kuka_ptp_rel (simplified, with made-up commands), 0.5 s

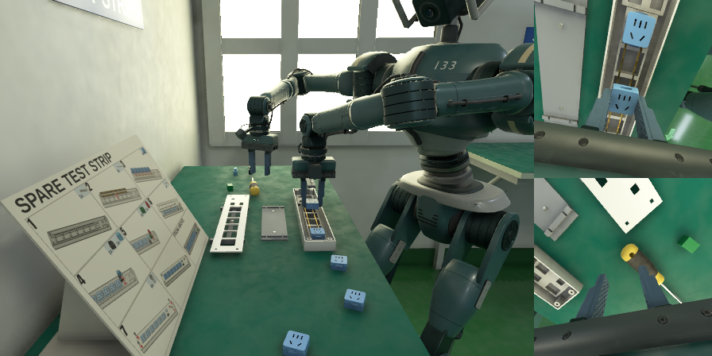R joints 86 87 -99 119 -96 79 1, 341 -395 87, 0 0 -100, 53 -85 0, 43. L joints 88 -11 -105 87 -92 76 -22, 326 -138 59, 0 1 -100, -86 51 0, 33. Torso joints 386. Base. Camera 884 560 402, -49 -82 -30, -86 51 0

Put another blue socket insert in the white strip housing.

L: PTP_REL {A1 -0.78, A2 -0.29, A3 -0.75, A4 -0.38, A5 -0.72, A6 -0.77, A7 -0.11}
L: GRIP(0.0)
